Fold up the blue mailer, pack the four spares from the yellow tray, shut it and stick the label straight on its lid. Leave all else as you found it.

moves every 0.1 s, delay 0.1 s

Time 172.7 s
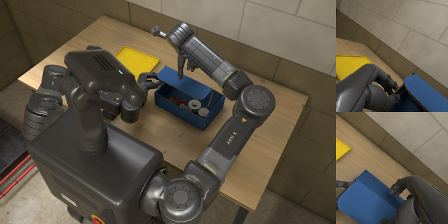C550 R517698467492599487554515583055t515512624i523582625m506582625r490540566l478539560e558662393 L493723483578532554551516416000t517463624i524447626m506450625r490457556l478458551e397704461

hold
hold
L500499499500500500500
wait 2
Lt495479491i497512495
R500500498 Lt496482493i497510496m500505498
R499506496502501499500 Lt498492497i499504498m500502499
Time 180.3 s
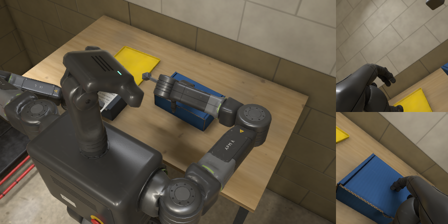C550 R513732462504600507558492581085t515498625i524596625m506601625r490540566l479539559e561679391 L447717483539564566467577445050t515486625i524421626m506421625r490460566l479461559e347675434

R501492497497499502500t500509500i500490500m500489500
R504484498498496502500t500511500i500488500m500488500
R510480500499492501500t500510500i500488500m500490500
R515483501500487501500t500510500i500490500m500489500
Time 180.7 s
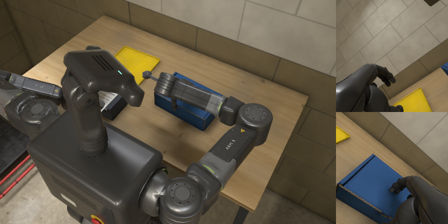C550 R514730461503600505557494582068t515506625i523587625m506591625r490540566l479539559e562678390 L447717484539565565467576444050t515486625i524421626m506421625r490460566l479461559e347675434

R520488502500482500500t500508500i500495500m500488500
R524492503500479500500t500502500i500497500m500495500
R525493503500478500500t500502500m500496500e523494474
R525494503501478501500t500502499i500497499m500498499e521495474
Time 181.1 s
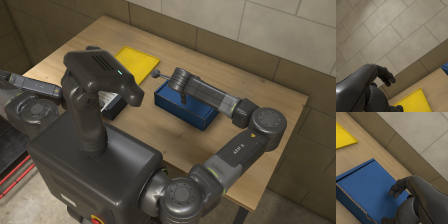C550 R520725462502600505538494593048t515515625i523578625m506579626r490540566l479539559e569675383 L447717483540564565467576445050t515486625i524421626m506421625r490460566l479461559e347675434

R525493503501478501500t500500499i500499500m500498500
R524494502501478500500t500503500i500499500m500498500
R524494502501478500500t500500501i500501500m500499500
R524494502501478500500t500501500i500501500
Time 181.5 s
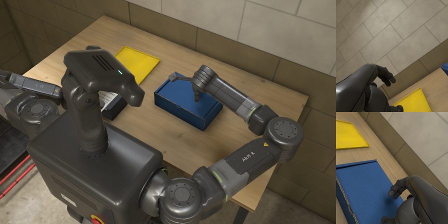C550 R530723464500600506509494599045t515516624i523576625m506577625r490540566l479539559e577674374 L447717483540565565467576444050t515486625i524421626m506421625r490460566l479461559e347675434

R525494503500478500500m500501500
R525494503501478500500m500501500
R525494503501477500500
R521495502501481500500
